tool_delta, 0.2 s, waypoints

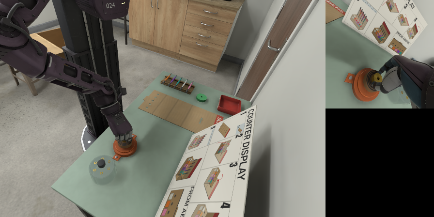R -86 535 379, -1 100 0, 70 1 -72, 11, tips 14 22 104, 12 55 106, 6 36 56, -8 34 51, -18 33 46. Base. Camera 598, 7 70 71, 99 -10 0

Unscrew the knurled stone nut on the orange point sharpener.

R499500499499501438489t500513496i502484495m500500498r500500499l500501498 B500500500
